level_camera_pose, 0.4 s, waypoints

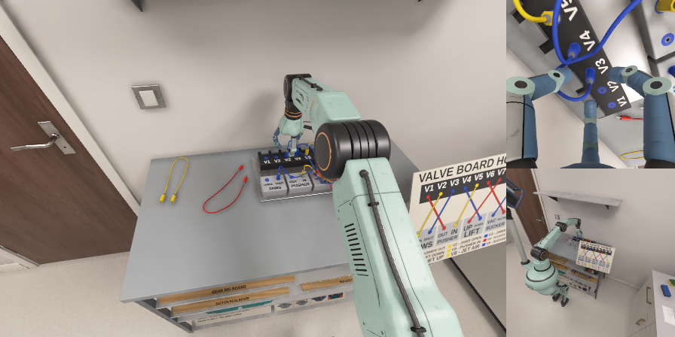R 135 571 636, 0 100 1, -78 1 -62, 50, tips 0 -33 147, 28 16 147, -28 16 147. Base. Camera 1523, 0 74 68, 100 0 0
R534643409500600501422501438050t500500500i500500500m500500500 B500500500

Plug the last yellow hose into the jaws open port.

R534621408500600501422501438050t500501500i501500500
